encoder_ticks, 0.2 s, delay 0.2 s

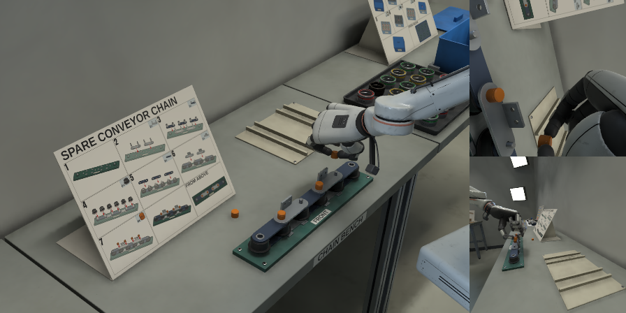R joints -57 -12 131 -79 58 34, 440 257 111, 36 -48 -80, 82 57 3, 3, tips 24 48 154, 26 82 157, 9 64 89, -14 61 79, -31 59 72. Torso joints 414. Base. Camera -556 1233 968, 70 -47 -54, -54 -84 3
1398,1917,3543,1150,2706,2436,3,24,48,154,26,82,157,9,64,89,-14,61,79,-31,59,72,414,0,0,2048

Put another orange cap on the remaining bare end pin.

1321,2017,3537,1023,2873,2499,0,26,57,150,27,73,153,9,63,90,-14,60,79,-30,59,73,414,0,0,2048
